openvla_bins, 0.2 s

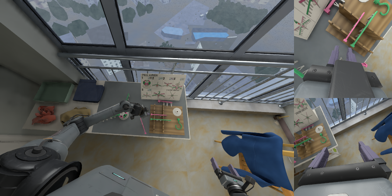R 451 397 592, 21 -31 93, 94 33 -11, 94. L 1 128 862, 38 22 90, 36 86 -36, 28. Base. Head 22 67. Camera 1007, 0 -39 -92

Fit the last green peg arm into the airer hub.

128 128 128 128 128 128 255 153 140 127 128 139 156 75 128 128 128 128 128
